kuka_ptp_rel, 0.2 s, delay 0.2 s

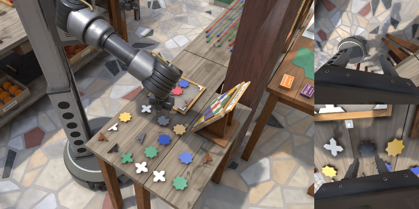R joints 69 47 -118 109 -52 -26 -87, 373 -327 869, 0 0 -100, 81 -59 1, 46. L joints 79 64 -111 131 -68 -23 45, 319 379 983, 0 -1 -100, 95 -30 0, 80. Torso joints 914. Base. Camera 192 -1136 1879, 13 65 -75, 98 -19 0

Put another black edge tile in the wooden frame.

R: PTP_REL {A1 -2.78, A2 5.51, A3 -1.36, A4 2.78, A5 4.34, A6 -3.12, A7 -7.80}
L: PTP_REL {A1 0.09, A2 -0.06, A3 0.00, A4 0.21, A5 -0.16, A6 -0.03, A7 0.30}
